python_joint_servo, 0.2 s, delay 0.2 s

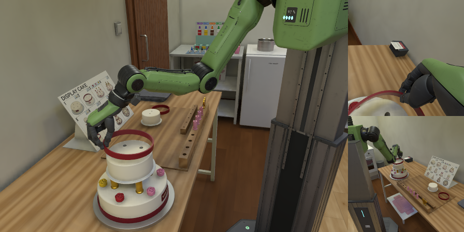R joints 25 14 82 -71 22, 621 -298 249, 2 0 -100, 92 -40 2, 0, tips 15 41 124, 24 52 125, 7 53 124, -10 43 56. Torso joints 929. Base. Camera 879 379 676, -56 -70 -44, -77 63 -3
arm.servo_j([0.433, 0.249, 1.432, -1.243, 0.386])
arm.gripper.move(0.000)
arm.move_thumb(0.015, 0.041, 0.124)
arm.move_index(0.024, 0.052, 0.125)
arm.move_middle(0.007, 0.053, 0.124)
arm.move_ring(-0.010, 0.043, 0.056)
torso.move(0.929)
base.move(0.000, 0.000, 0.000)

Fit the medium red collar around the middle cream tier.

arm.servo_j([0.384, 0.242, 1.446, -1.159, 0.381])
arm.move_thumb(0.023, 0.079, 0.102)
arm.move_index(0.018, 0.031, 0.113)
arm.move_middle(0.004, 0.035, 0.113)
base.move(0.000, 0.000, 0.001)
